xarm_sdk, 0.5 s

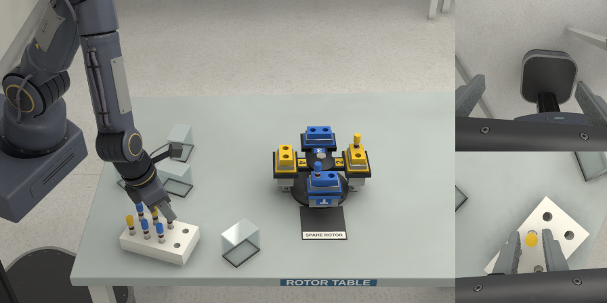R 28 -525 89, 25 -20 -95, -63 -78 0, 26. L 434 186 362, 0 0 -100, 0 -100 0, 110. Base. Camera -719 -1106 1015, 67 38 -64, 45 -89 -5
right.set_servo_cartesian([27.8, -524.9, 89.1, -180.0, -18.9, -39.2])
right.set_gripper_position(203)
left.set_servo_cartesian([433.8, 185.8, 362.3, -180.0, 0.1, 0.0])
left.set_gripper_position(850)
base.move(0.0, 0.0, 0.0)

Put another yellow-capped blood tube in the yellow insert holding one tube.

right.set_servo_cartesian([27.5, -524.8, 80.4, -180.1, -18.9, -39.2])
right.set_gripper_position(57)
left.set_servo_cartesian([433.7, 185.7, 362.3, -180.0, 0.1, 0.0])
base.move(0.1, -0.1, 0.0)
